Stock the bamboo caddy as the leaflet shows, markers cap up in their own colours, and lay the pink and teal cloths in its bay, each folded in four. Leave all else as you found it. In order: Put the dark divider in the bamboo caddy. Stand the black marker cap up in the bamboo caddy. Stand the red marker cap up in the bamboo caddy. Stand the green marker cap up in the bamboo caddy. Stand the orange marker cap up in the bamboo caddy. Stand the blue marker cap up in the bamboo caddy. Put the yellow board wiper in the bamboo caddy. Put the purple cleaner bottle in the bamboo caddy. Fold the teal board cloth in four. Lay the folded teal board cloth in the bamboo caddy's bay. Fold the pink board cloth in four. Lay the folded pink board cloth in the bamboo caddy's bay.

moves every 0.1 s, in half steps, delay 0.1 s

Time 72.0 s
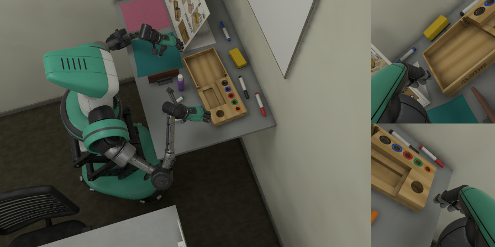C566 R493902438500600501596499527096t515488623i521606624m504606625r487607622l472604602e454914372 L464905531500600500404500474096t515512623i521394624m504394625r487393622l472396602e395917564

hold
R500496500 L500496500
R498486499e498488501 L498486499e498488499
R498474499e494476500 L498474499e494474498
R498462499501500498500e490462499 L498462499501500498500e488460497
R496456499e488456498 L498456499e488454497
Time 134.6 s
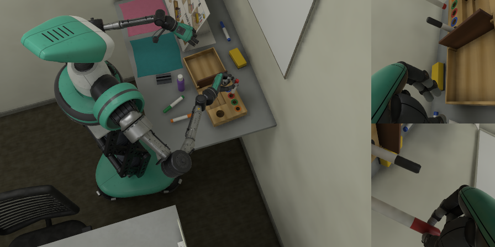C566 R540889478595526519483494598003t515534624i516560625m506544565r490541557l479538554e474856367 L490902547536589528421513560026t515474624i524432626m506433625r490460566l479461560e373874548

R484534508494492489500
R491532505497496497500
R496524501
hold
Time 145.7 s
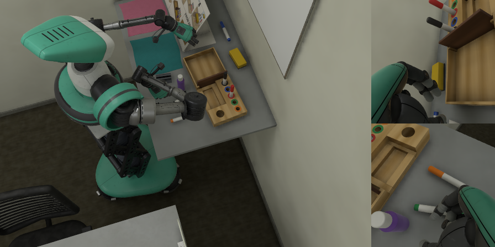C566 R460913482525580555551537422019t515523625i515571626m506543574r491540566l479539559e493845425 L490902547536589528421513560026t515474624i524432626m506433625r490460566l479461560e373874548

R494554430461480490500
R494552448471486493500
R496544467481490495500
R497532484
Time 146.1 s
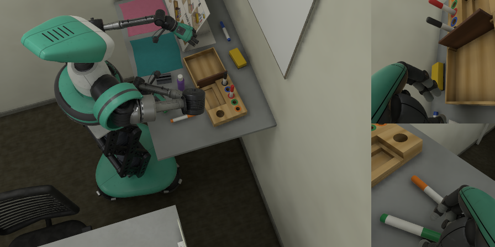C566 R459924469524590537563514424019t515523625i515571626m506543574r491540566l479539559e492844429 L490902547536589528421513561026t515474624i524432626m506433625r490460566l479461560e373874548

R499522496497498500500
R500510500
hold
R500500500
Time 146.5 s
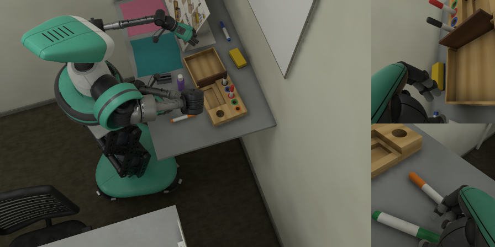C566 R459928468524591535564512424019t515523625i515571626m506543574r491540566l479539559e491847431 L490902547536589528421513560026t515474624i524432626m506433625r490460566l479461560e373874548

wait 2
R500502500
R498506501
R497510500
R497512500
R498512501500498500500
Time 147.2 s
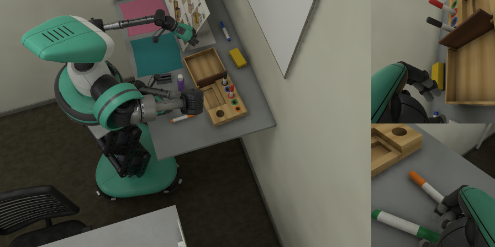C566 R459929468524591535564512424019t515523625i515571626m506543574r491540566l479539559e491847431 L490902547536589528421513560026t515474624i524432626m506433625r490460566l479461560e373874548

R500512500
R499512498
R499512498
R500512500
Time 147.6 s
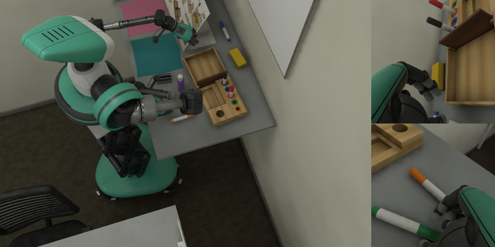C566 R458932468524591535565512425019t515523625i515571626m506543574r491540566l479539559e490848431 L490902547536589528421513560026t515474624i524432626m506433625r490460566l479461560e373874548

R500512500
R500512500
R500512500
R500512500
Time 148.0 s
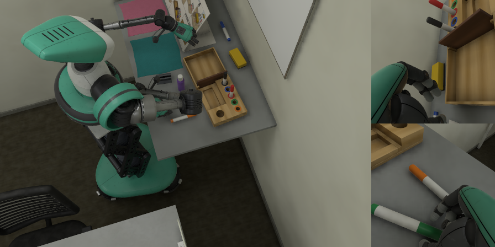C566 R458934468524591535565512425019t515523625i515571626m506543574r491540566l479539559e489850432 L490902547536589528421513560026t515474624i524432626m506433625r490460566l479461560e373874548

R500512500
R500500500
hold
hold
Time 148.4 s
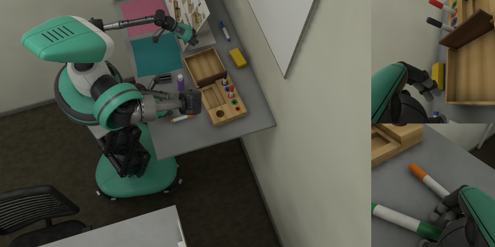C566 R459936468524591535565512425019t515523625i515570625m506543574r491540566l479539559e489850432 L490902546536589528421513561026t515474624i524432626m506433625r490460566l479461560e373874548

hold
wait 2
Rt500502500i500498500
Rt500505500i500494500
Rt500505500
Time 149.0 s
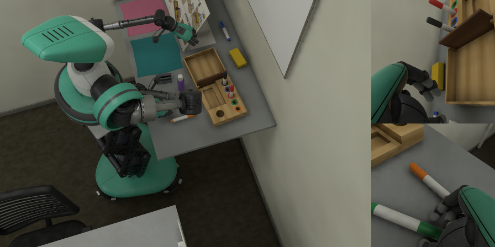C566 R459935468524591535565512425018t515524625i515570626m506543574r491540566l479539559e489850432 L490902547536589528421513560026t515474624i524432626m506433625r490460566l479461560e373874548

Rt500505500i500494500
Rt500505500i501494500
Rt500504500i501494500
Rt500504500i501494500
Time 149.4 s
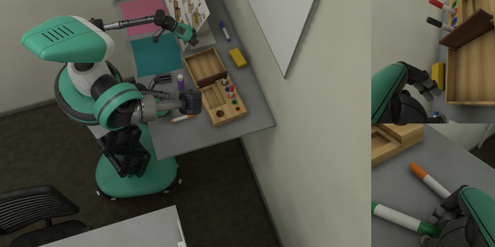C566 R459936468524591535565512425008t515530625i516563626m506543574r491540566l479539559e489850432 L490902547536589528421513560026t515474624i524432626m506433625r490460566l479461560e373874548

Rt500505500
Rt500507498i501493498m500500499
Rt501516495i502484494m500500497r499500497l500501498
Rt502524490i504476489l501500497
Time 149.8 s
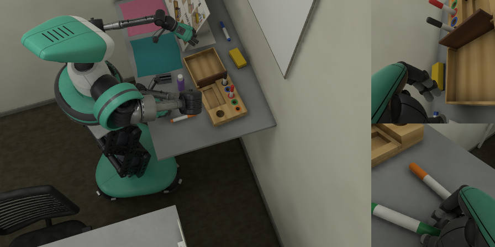C566 R459935468524591535565512425005t515532625i516560626m506543574r491540566l479539559e489850432 L490902547536589528421513560026t515474624i524432626m506433625r490460566l479461560e373874548

Rm500500497r500500497l501500497
Rt502525490i504476489m500500497r500500497l501501498
Rm500500497l501500498
Rt503524491m500500497r500500497l500500498
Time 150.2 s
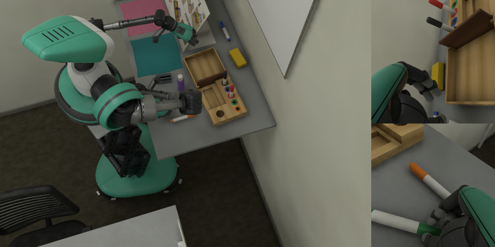C566 R459936468524591535565512425002t514534624i518559626m506544570r490540562l479540556e489850432 L490902547536589528421513560026t515474624i524432626m506433625r490460566l479461560e373874548

hold
Rt506523491m500500498r500501498l501498500
Rm500500498
hold
Rl501500500
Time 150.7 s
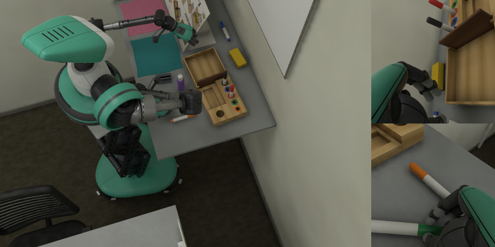C566 R459936468524591535565512425002t513534624i520559626m507544566r490541559l480538555e489850432 L490902547536589528421513560026t515474624i524432626m506433625r490460566l479461560e373874548

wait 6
R500492500
R500482500
R498466501500502500500
R498454501500504503500
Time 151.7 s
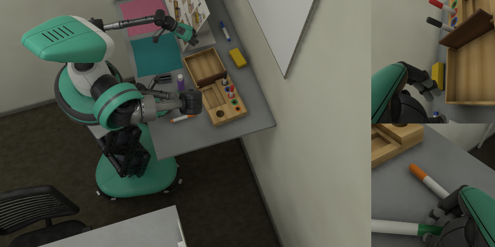C566 R458934468524591535565512425002t513534624i520559626m507544566r490541559l480538554e490849432 L490902547536589528421513560026t515474624i524432626m506433625r490460566l479461560e373874548

R501444504504508507500
R501440507509516514500
R500440513512526521500
R498444517516534529500
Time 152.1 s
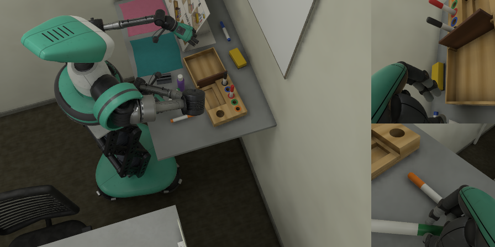C566 R458924469521591536560517422002t513534624i520559626m507544566r490541559l480538554e493844428 L490902547536589528421513560026t515474624i524432626m506433625r490460566l479461560e373874548

R504448517517538533500
R510454515519540536500
R524462511520542538500
R539470507520542538500
